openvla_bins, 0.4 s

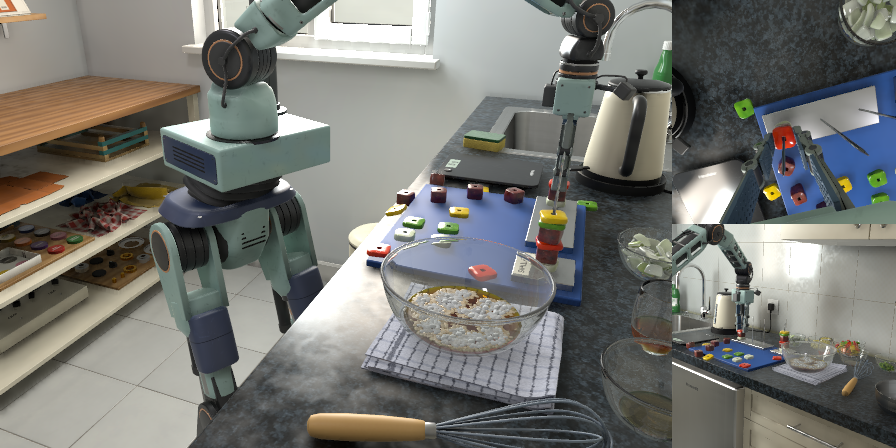R 418 -90 1082, 0 91 41, -38 38 -84, 34. Base. Camera 442, 0 -91 -41

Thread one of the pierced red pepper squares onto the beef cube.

128 129 129 128 128 128 92 128 128 128
